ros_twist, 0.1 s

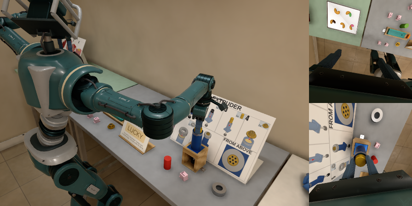R 383 -491 1003, 0 0 -100, -91 -41 0, 31. L 252 382 1181, 0 0 -100, 0 -100 0, 110. Base. Camera -285 -893 1546, 62 62 -49, 71 -70 1

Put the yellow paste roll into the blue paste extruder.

right_twist: {linear: {x: 0.000, y: 0.000, z: 0.000}, angular: {x: 0.00, y: 0.00, z: 0.00}}
right_gripper: {position: 0.045}
left_twist: {linear: {x: 0.000, y: 0.000, z: 0.000}, angular: {x: 0.00, y: 0.00, z: 0.00}}
left_gripper: {position: 0.110}
cmd_vel: {linear: {x: 0.000, y: 0.000}, angular: {z: 0.00}}
